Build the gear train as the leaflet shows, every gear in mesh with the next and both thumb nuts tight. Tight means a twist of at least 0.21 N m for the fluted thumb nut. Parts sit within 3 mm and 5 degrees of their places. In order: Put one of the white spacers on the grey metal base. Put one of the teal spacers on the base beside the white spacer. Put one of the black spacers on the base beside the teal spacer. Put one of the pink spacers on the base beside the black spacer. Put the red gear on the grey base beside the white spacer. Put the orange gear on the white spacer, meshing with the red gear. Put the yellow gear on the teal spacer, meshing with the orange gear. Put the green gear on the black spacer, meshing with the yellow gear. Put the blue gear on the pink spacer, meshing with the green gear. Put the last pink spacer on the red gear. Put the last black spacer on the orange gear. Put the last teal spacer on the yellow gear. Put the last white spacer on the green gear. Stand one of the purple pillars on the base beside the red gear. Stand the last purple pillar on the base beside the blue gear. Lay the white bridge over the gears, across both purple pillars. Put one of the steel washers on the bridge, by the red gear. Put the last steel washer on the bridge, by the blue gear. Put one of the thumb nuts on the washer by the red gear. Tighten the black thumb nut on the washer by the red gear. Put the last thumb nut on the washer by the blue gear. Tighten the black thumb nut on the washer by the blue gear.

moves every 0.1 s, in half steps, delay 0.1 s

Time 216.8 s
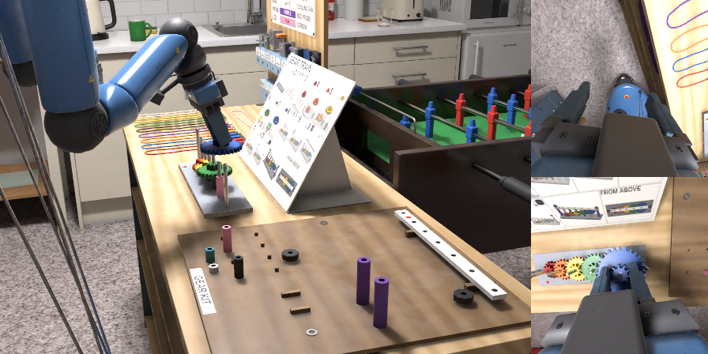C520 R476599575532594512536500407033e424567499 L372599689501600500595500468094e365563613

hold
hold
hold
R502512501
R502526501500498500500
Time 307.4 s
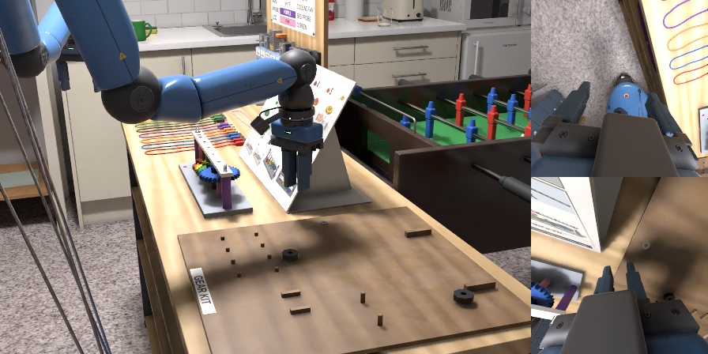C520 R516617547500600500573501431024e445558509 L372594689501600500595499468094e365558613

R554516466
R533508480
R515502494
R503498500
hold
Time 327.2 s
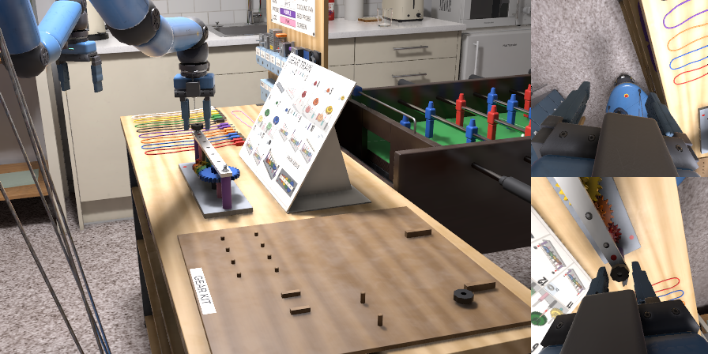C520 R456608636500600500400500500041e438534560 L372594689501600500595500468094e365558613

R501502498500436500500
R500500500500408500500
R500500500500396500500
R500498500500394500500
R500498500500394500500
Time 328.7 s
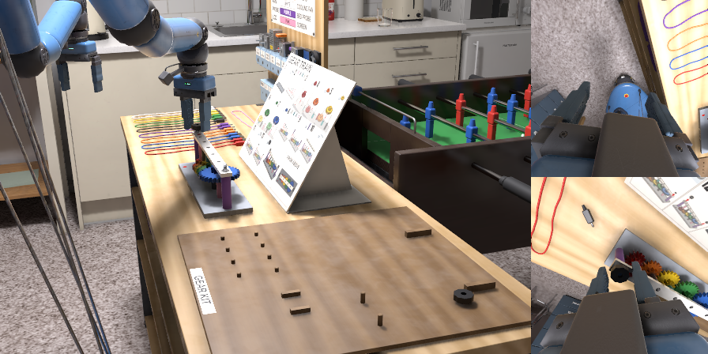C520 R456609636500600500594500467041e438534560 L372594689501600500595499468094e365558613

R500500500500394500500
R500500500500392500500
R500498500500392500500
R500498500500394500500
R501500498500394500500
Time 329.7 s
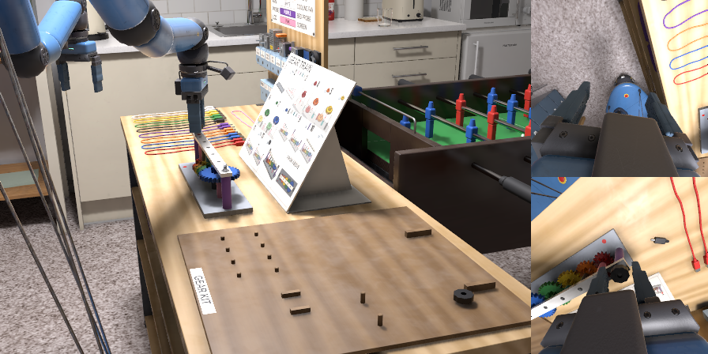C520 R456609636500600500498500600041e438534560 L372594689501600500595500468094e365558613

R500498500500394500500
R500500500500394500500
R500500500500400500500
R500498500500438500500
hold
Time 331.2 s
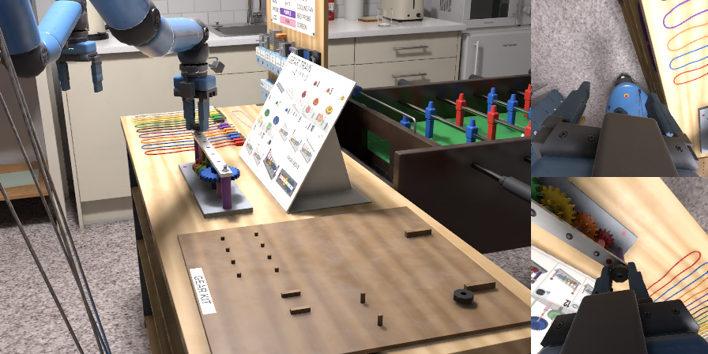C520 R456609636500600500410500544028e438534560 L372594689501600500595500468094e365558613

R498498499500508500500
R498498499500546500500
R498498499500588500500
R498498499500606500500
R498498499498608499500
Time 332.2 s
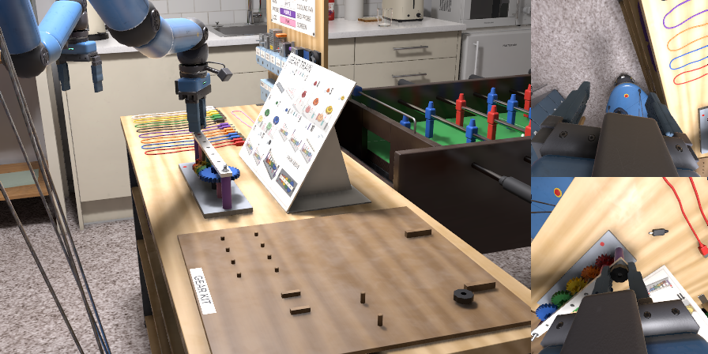C520 R457609636500600500537500593028e438534559 L373594689500600500595500468094e365558613

R500498500499608502500
R500498500500610500500
R499498502500610500500
R499498502500610500500
R500498500500610500500
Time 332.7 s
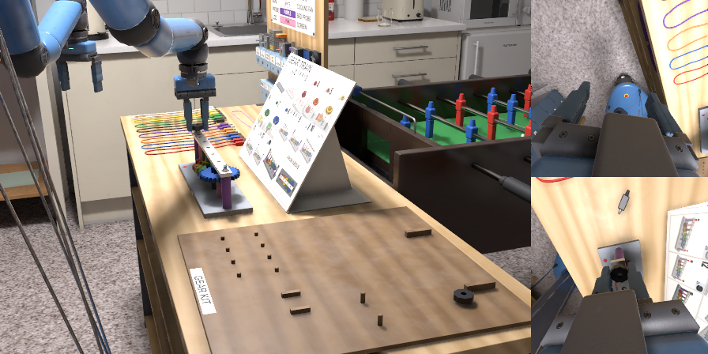C520 R456609636500600500599500515028e438534560 L372594689501600500595500468094e365558613

R500498500500610500500
R500498500500610500500
R500498500500610500500
R500498500500608500500
R500498500500608500500
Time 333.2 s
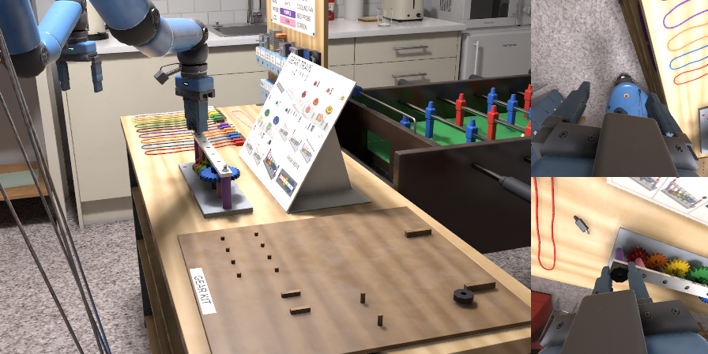C520 R456609636500600500563500422028e438534560 L372594689501600500595499468094e365558613

R500498500500610500500
R500498500500610500500
R500498500500610500500
R500498500500610500500
R501496498500610500500
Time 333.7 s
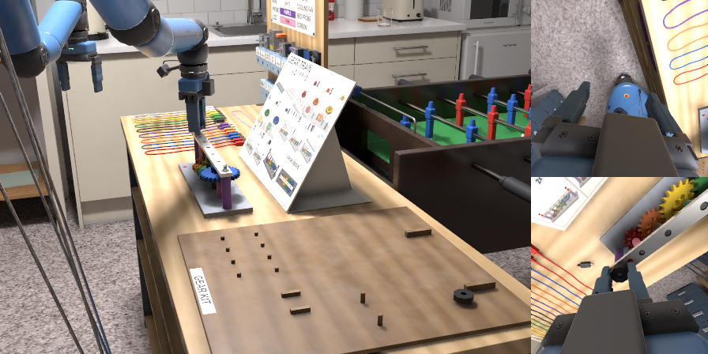C520 R456609636500600500465500406028e438534560 L372594689501600500595499468094e365558613

R501496498500608500500
R501496498500608500500
R501496498500610500500
R501496498500602500500
R501496498500564500500
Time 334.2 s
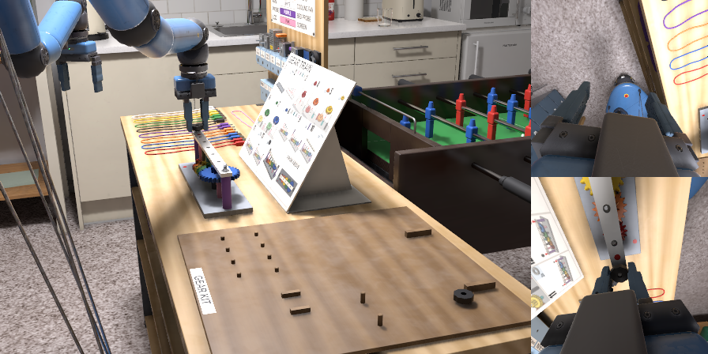C520 R456609636500600500402500482028e438534560 L372594689501600500595499468094e365558613

hold
R498496499500504500500
hold
hold
R501496498500498500515
R501496498500498500512
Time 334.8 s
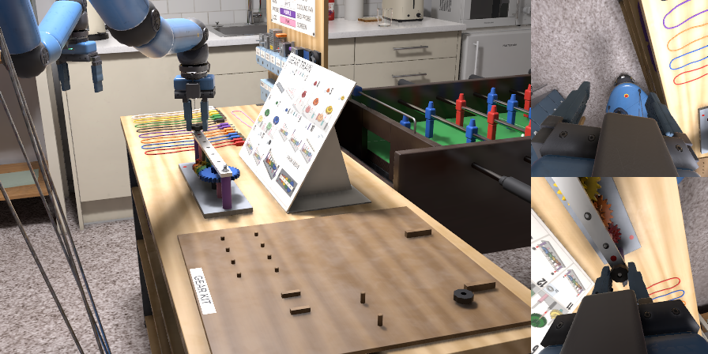C520 R456609636500600500400500501028e438534560 L373594689500600500595500468094e365558613

hold
hold
hold
hold
R498502499500494500500
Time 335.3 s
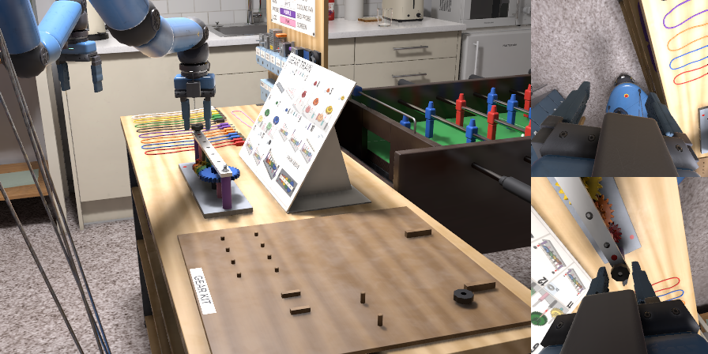C520 R457608636500600501400500501040e438534560 L372594689501600500595500468094e365558613

R498500499500454500500
R498500499500412500500
R500500500500394500500
R500500500500392500500
R500498500500392500500
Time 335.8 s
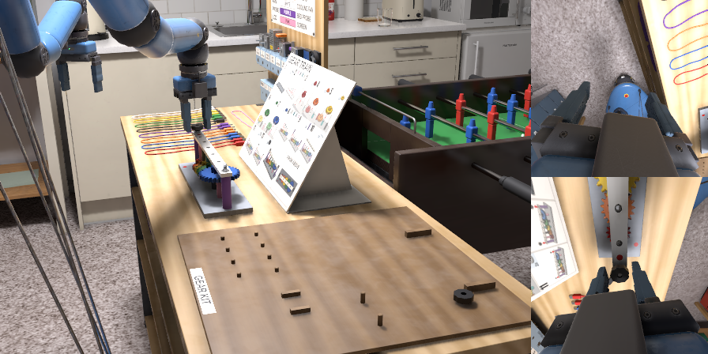C520 R456609636500600500420500440040e438534560 L372594689501600500595499468094e365558613

R500498500500390500500
R500498500500390500500
R500500500500390500500
R500500500500392500500
R498500499500392500500
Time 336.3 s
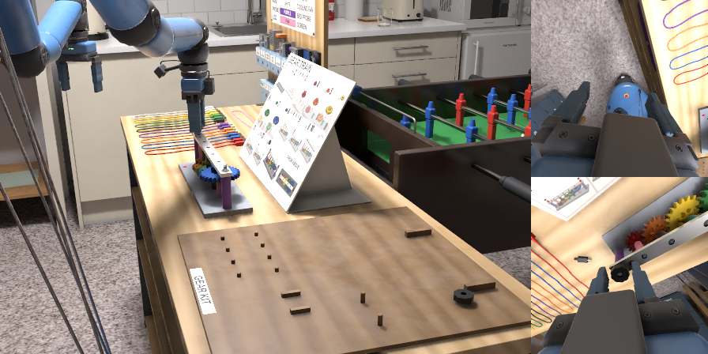C520 R456609636500600500512500401040e438534560 L372594689501600500595499468094e365558613

R498500499500390500500
R500500500500390500500
R500498500500390500500
R501498498500392500500
R501500498500392500500
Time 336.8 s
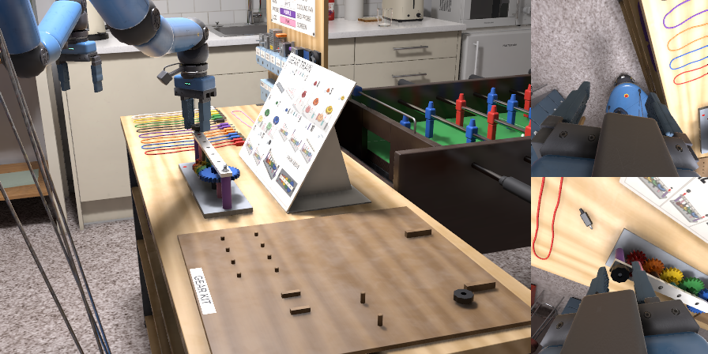C520 R456608636500600500592500460040e438534560 L372594689501600500595500468094e365558613

R500500500500390500500
R500498500500390500500
R500498500500392500500
R498500499500392500500
R498500499500390500500
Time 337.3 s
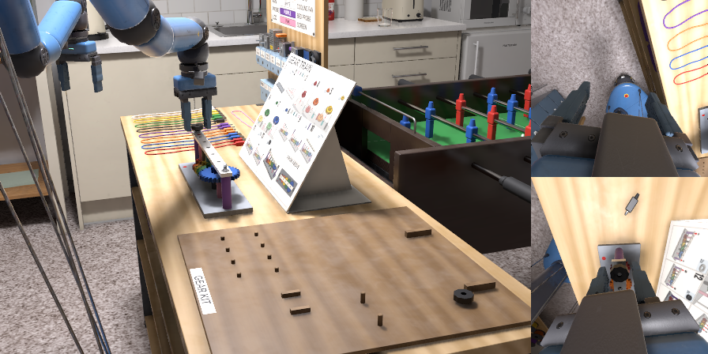C520 R457608636500600500581500559040e438533560 L372594689501600500595500468094e365558613

R500500500500390500500
R500500500500392500500
R500498500500392500500
R500500500502390501500
R500500500502390501500
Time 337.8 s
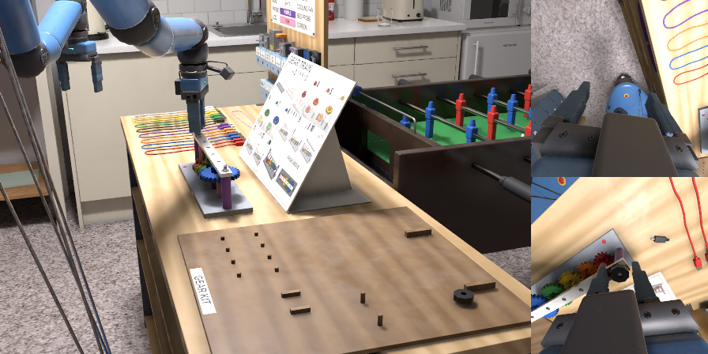C520 R456609636500600500501500600040e438533560 L372594689501600500595500468094e365558613

R501500498500390500500
R500498500501392498500
R500498500500398500500
R498500499500436500500
hold
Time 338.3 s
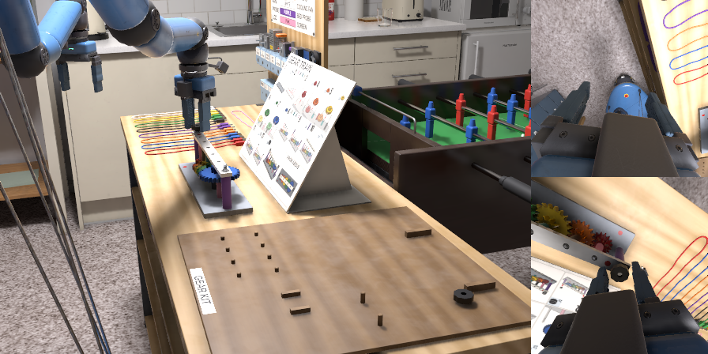C520 R456608636500600500412500548040e438534560 L372594689501600500595500468094e365558613

hold
R500498500500500500500
hold
R500500500500500500460
hold
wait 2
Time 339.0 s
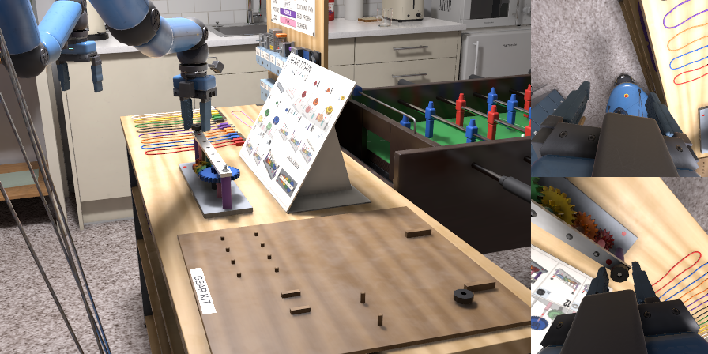C520 R456609636500600500410500544040e438534560 L372594689501600500595500468094e365558613

hold
hold
R500498500500508500500
R500498500500546500500
R500498500500588500500
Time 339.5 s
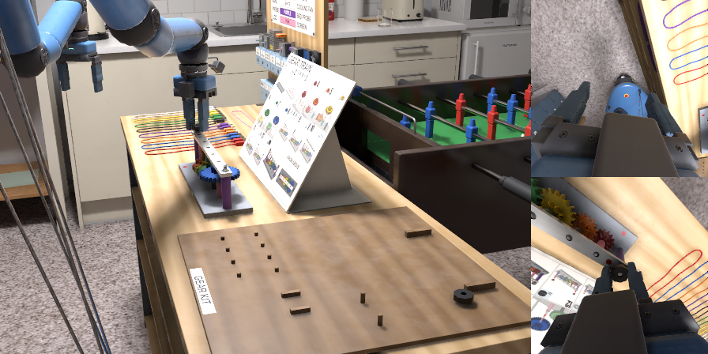C520 R456609636500600500418500557028e438534560 L373594689501600500595500468094e365558613

R500498500500606500500
R500498500500608500500
R500498500500608500500
R500498500500610500500
R500498500500610500500
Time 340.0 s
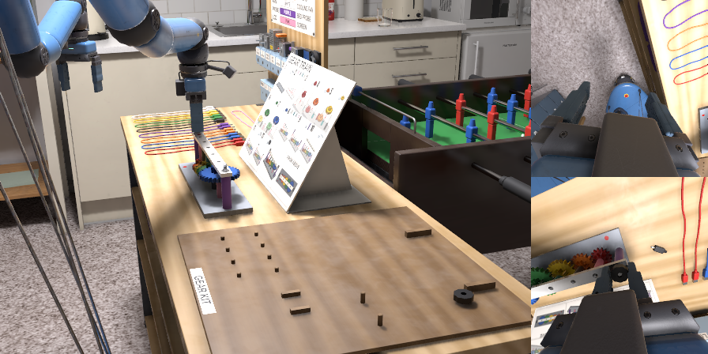C520 R456609636500600500496500600028e438534560 L372594689501600500595500468094e365558613

R500498500500610500500
R500498500500610500500
R500498500500608500500
R500498500500608500500
R500498500500610500500
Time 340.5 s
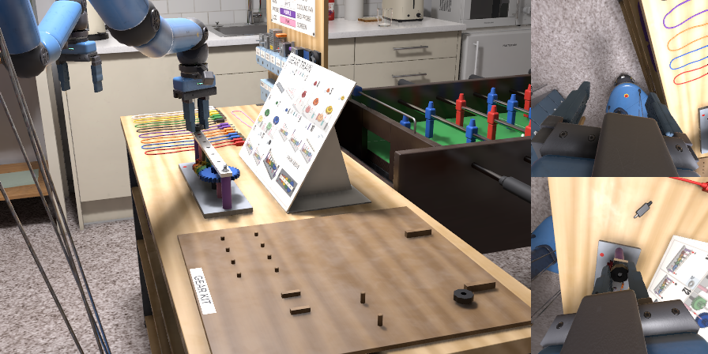C520 R456609636500600500589500545028e438534560 L372594689501600500595500468094e365558613

R500498500500610500500
R500498500500610500500
R500498500500610500500
R500498500500608500500
R500498500500608500500
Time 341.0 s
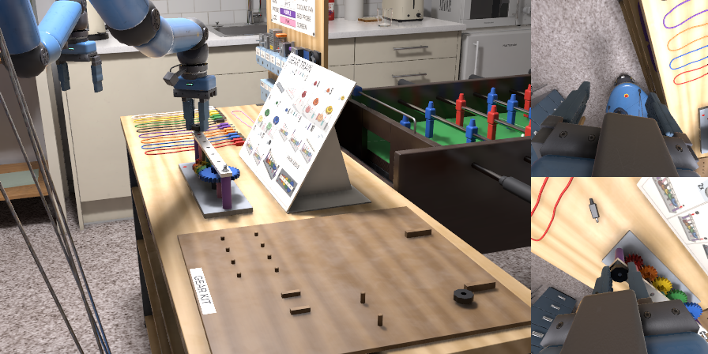C520 R456609636500600500584500446028e438534560 L372594689501600500595500468094e365558613

R500498500500610500500
R500498500500610500500
R500498500500610500500
R500498500500610500500
R500498500500610500500
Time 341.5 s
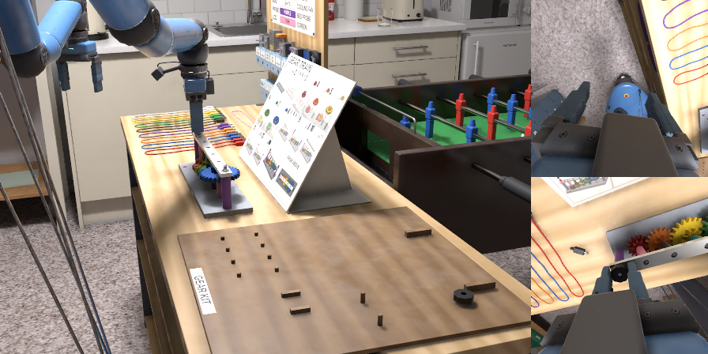C520 R456609636500600500506500400028e438534560 L372594689501600500595500468094e365558613

R500498500500610500500
R500498500500610500500
R500496500500608500500
R500496500500608500500
R500496500500610500500
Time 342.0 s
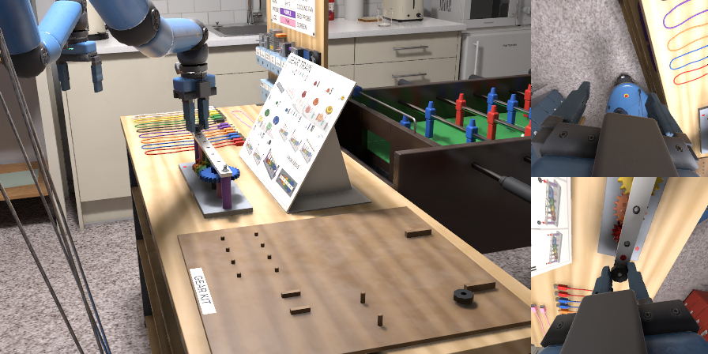C520 R456609636500600500412500453028e438534560 L373594689501600500595500468094e365558613

R500496500500602500500
R500496500500564500500
hold
hold
R500496500500500500500
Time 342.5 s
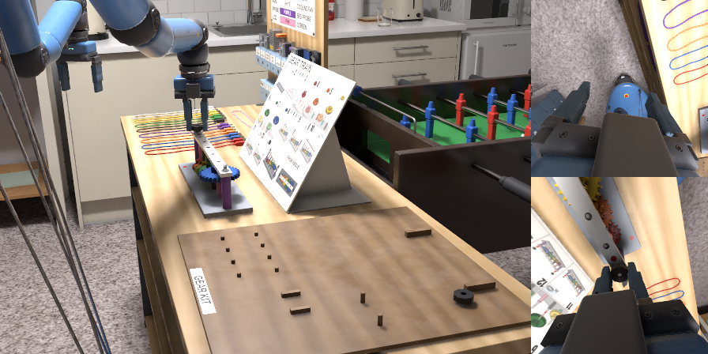C520 R456609636500600500400500501028e438534560 L373594689501600500595500468094e365558613

R500496500500500500515
R500496500500500500513
hold
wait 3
R500502497500492500500
R500502497500454500500
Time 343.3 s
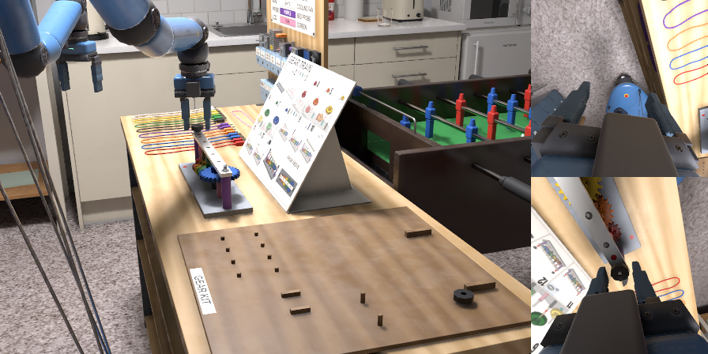C520 R456608636500600500400500501041e438534560 L372594689501600500595499468094e365558613

R500500500500412500500
R500498500500394500500
R500498500500392500500
R498500499500392500500
R500500500500390500500
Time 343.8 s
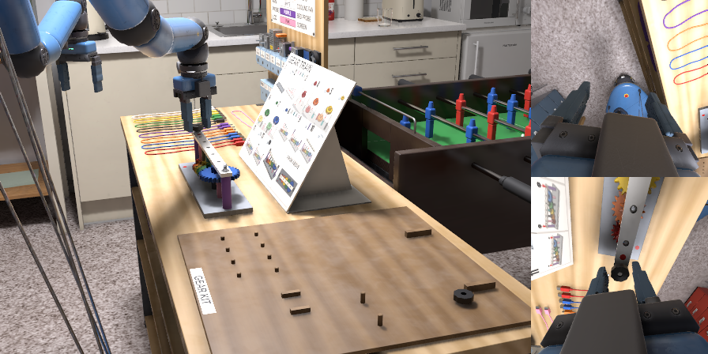C520 R456609636500600500427500432041e438534560 L372594689501600500595500468094e365558613

R500500500500390500500
R500498500500392500500
R500498500500392500500
R498500499500390500500
R500500500500390500500
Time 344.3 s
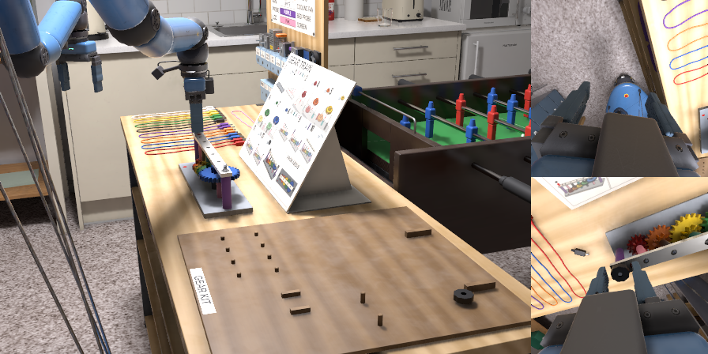C520 R456608636500600500522500402041e438534560 L372594689501600500595500468094e365558613

R501500498500390500500
R501498498500392500500
R498500499500392500500
R500500500500390500500
R500498500500390500500
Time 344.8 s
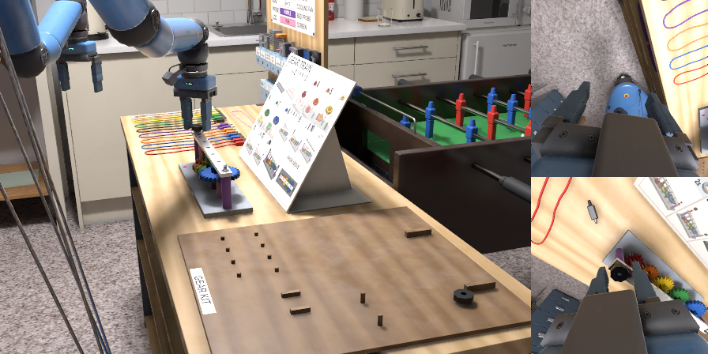C520 R456609636500600500595500470041e438534559 L372594689501600500595500468094e365558613

R500498500500392500500
R500500500500392500500
R500500500500390500500
R500500500501390498500
R500498500501392498500
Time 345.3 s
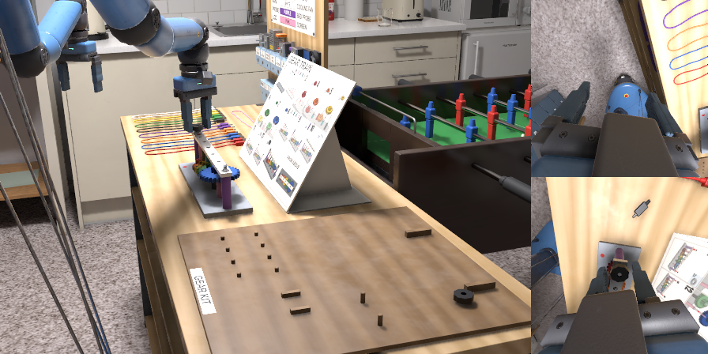C520 R456609636500600500574500567041e438533560 L372594689501600500595500468094e365558613

R498500499500392500500
R498500499500390500500
R500500500500390500500
R500498500500390500500
R500498500500392500500
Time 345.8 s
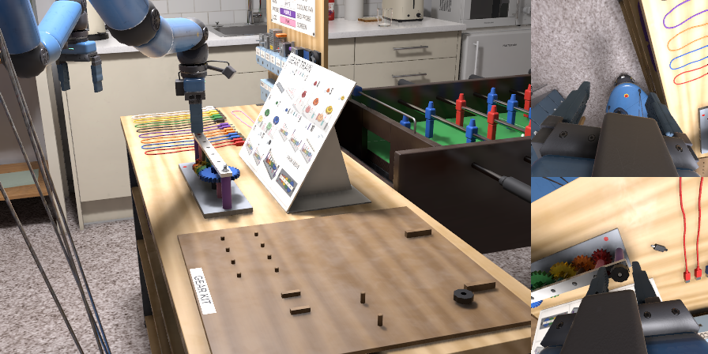C520 R456609636500600500480500598041e438534560 L372594689501600500595500468094e365558613

R501500498500392500500
R501500498500398500500
R500498500500436500500
hold
hold
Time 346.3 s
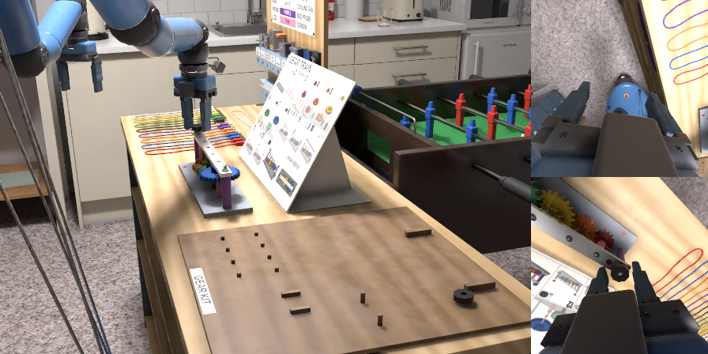C520 R456608636500600500410500545041e438533560 L372594689501600500595500468094e365558613

hold
R500500500500500500460
hold
hold
hold
hold
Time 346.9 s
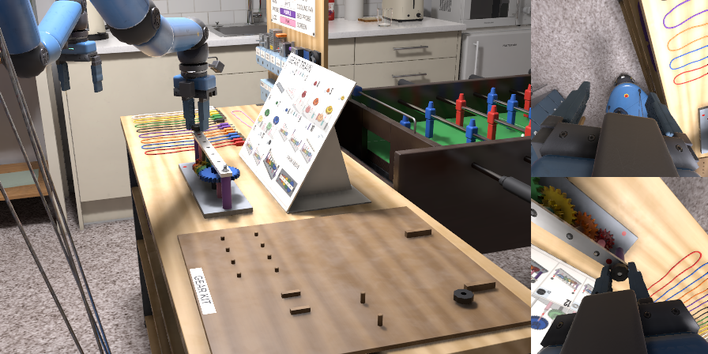C520 R456609636500600500410500544028e438533560 L372594689501600500595500468094e365558613

hold
R498500499500524500500
R498500499500568500500
R498500499500600500500
R498500499500608500500
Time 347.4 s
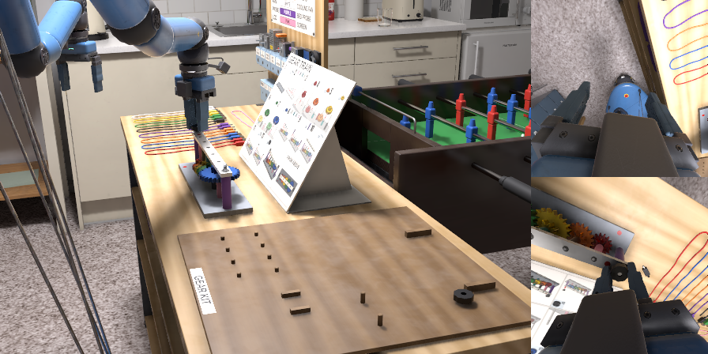C520 R457609636500600500439500579028e438533560 L373594689500600500595500468094e365558613

R498500499500610500500
R498500499500610500500
R500500500500608500500
R500500500500610500500
R500500500500610500500
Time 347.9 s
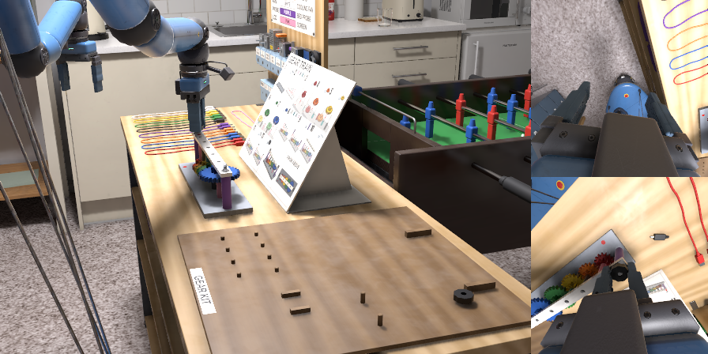C520 R457609636500600500527500596028e438534560 L373594689501600500595500468094e365558613

R500500500500608500500
R500498500500608500500
R500498500500610500500
R500498500500610500500
R500498500500610500500
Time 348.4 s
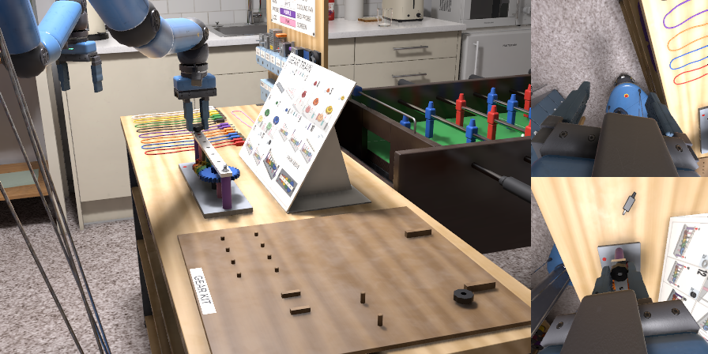C520 R456609636500600500597500525028e438534559 L372594689501600500595500468094e365558613

R500498500500610500500
R500498500500610500500
R500498500500608500500
R500498500500610500500
R500498500500610500500
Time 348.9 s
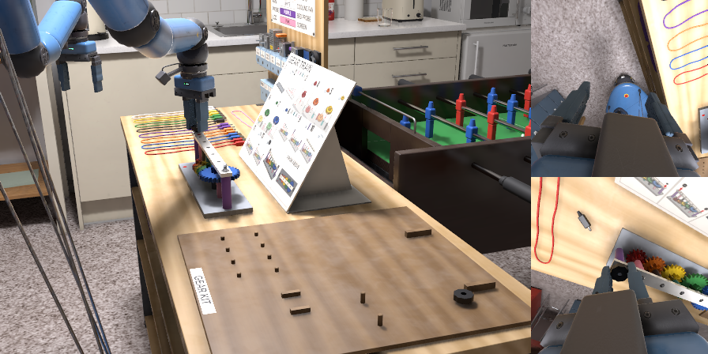C520 R456609636500600500571500429028e438534559 L372594689501600500595499468094e365558613

R500498500500608500500
R500498500500608500500
R500498500500610500500
R500498500500610500500
R500498500500610500500
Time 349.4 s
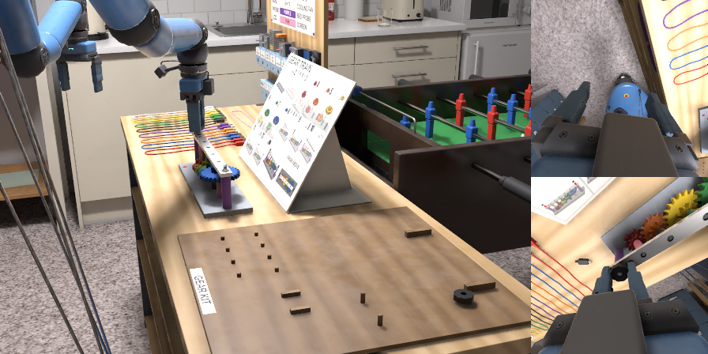C520 R456609636500600500465500406028e438534560 L372594689501600500595500468094e365558613

R501498498500610500500
R501498498500610500500
R501498498500610500500
R501498498500608500500
R500498500500584500500
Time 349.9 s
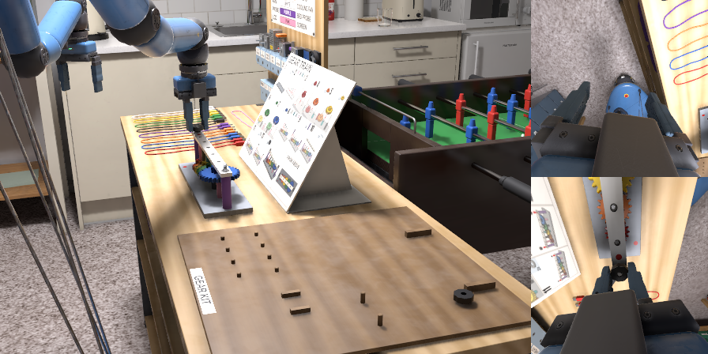C520 R456609636500600500404500473028e438534560 L372594689501600500595499468094e365558613

R500498500500540500500
hold
hold
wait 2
R501496498
hold
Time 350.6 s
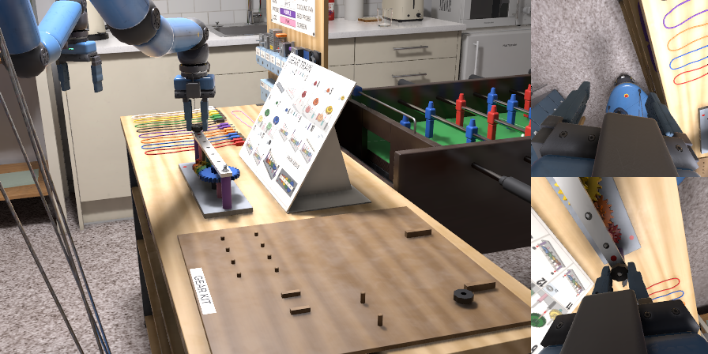C520 R456609636500600500400500500028e438533560 L372594689501600500595499468094e365558613

hold
hold
R500496500500500500515
R500496500500500500513
hold
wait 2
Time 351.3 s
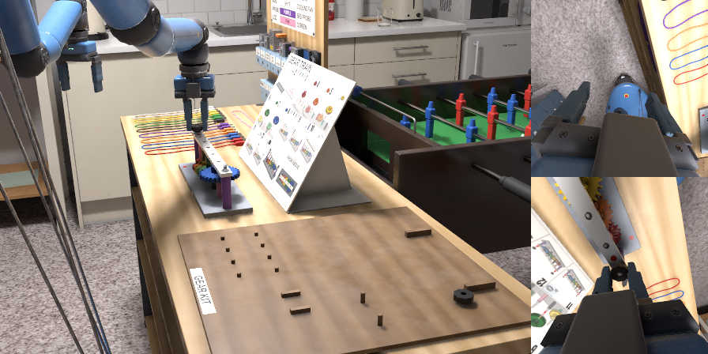C520 R456609636500600500400500500032e438533560 L373594689501600500595500468094e365558613

hold
R500500497500478500500
R500500497500436500500
R498500499500408500500
R500500500500400500500
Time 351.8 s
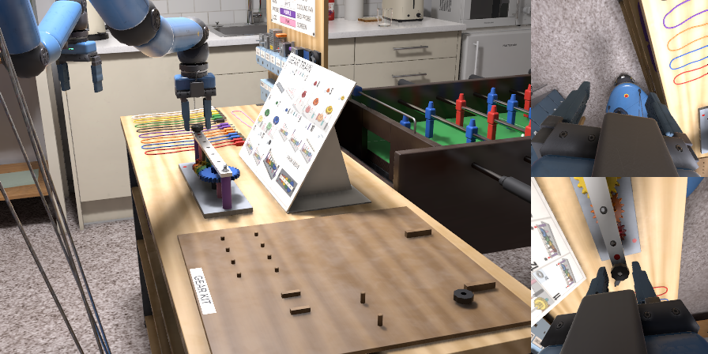C520 R457608636500600500405500469041e438534560 L373594689501600500595500468094e365558613

R500500500500400500500
R500500500500400500500
R498500499500398500500
R498498499500398500500
R500498500500400500500
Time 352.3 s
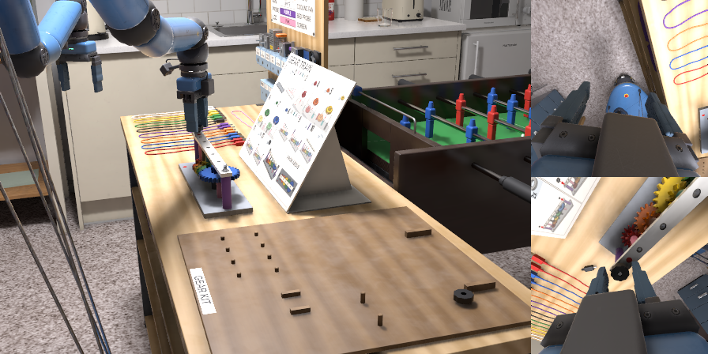C520 R456608636500600500471500404041e438534560 L372594689501600500595500468094e365558613

R500500500500400500500
R500500500500398500500
R501500498500398500500
R501498498500400500500
R500500500500400500500
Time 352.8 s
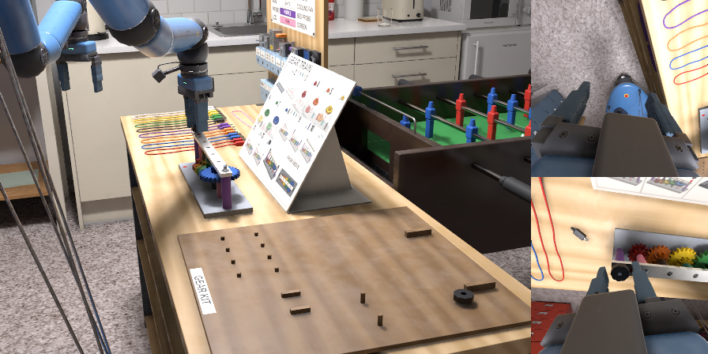C520 R457608636500600500562500422041e438534560 L372594689501600500595499468094e365558613

R500500500500398500500
R498498499500398500500
R498498499500400500500
R500500500500400500500
R500500500500398500500
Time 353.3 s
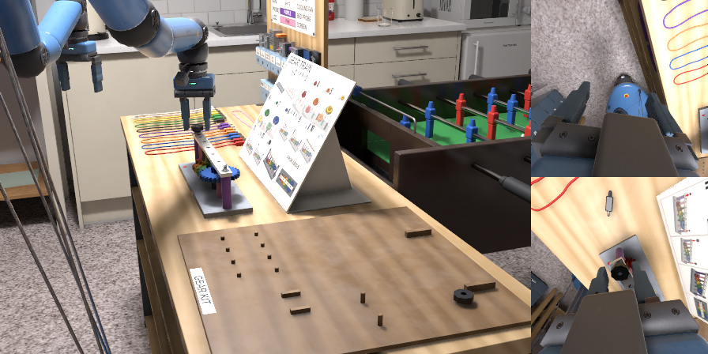C520 R456608636500600500600500506041e438534559 L372594689501600500595500468094e365558613

R500498500500398500500
R500498500500400500500
R500500500500400500500
R500500500500398500500
R500500500500398500500
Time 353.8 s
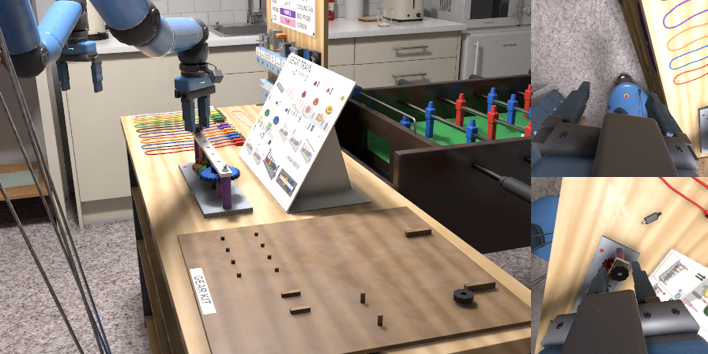C520 R456608636500600500543500590041e438533560 L372594689501600500595500468094e365558613

R500500500500422500500
R501500498501464498500
hold
R498500499500500500500
hold
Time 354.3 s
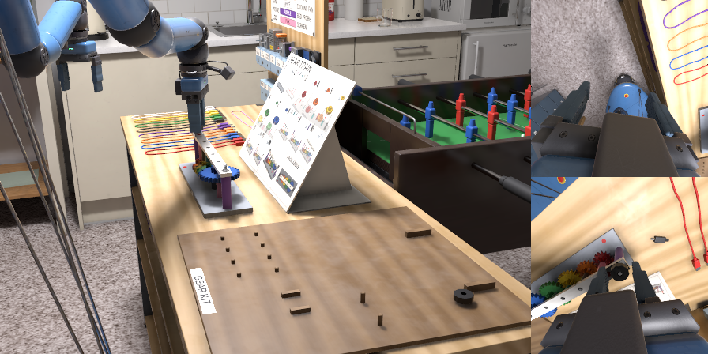C520 R457608636500600500509500600041e438534559 L372594689501600500595500468094e365558613

hold
R500498500500500500460
hold
hold
hold
hold
